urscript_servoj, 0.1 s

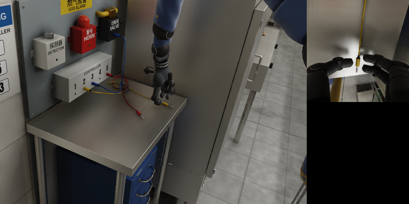R joints -8 120 -92 108 -1 15 -114, -37 -880 27, -19 5 -98, -91 -38 16, 23, tips 0 -24 159, 15 22 160, -15 22 160. Torso joints 777. Base. Camera 818 -37 701, -60 -63 -50, -77 62 13
servoj([-0.1468, 2.1010, -1.6088, 1.8844, -0.0144, 0.2559, -1.9816])
rq_move(216)
set_thumb([0.000, -0.024, 0.159])
set_index([0.015, 0.022, 0.160])
set_middle([-0.015, 0.022, 0.160])
set_torso([0.777])
set_base([0.000, 0.000, 0.0000])

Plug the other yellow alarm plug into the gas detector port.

servoj([-0.1459, 2.0995, -1.6099, 1.8831, -0.0148, 0.2573, -1.9771])
rq_move(217)
set_thumb([0.000, -0.023, 0.158])
set_base([0.000, 0.000, -0.0003])
